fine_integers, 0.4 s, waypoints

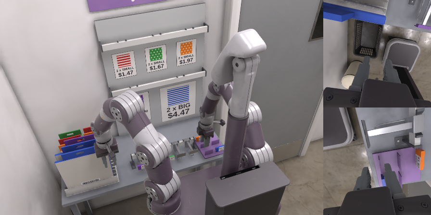R 431 -160 125, 1 1 -100, 100 0 1, 30. L 341 356 265, 0 0 -100, 0 -100 0, 30. Base. Camera -511 324 1184, 77 -21 -61, -30 -95 -6
43133,-15968,12522,22150,22252,246,3033,34138,35554,26548,-31389,19,31,3005,0,0,0

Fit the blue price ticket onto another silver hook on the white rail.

43719,-26492,8767,22265,22170,-6,3033,34156,35503,26564,-31377,18,39,3005,8,12,-2
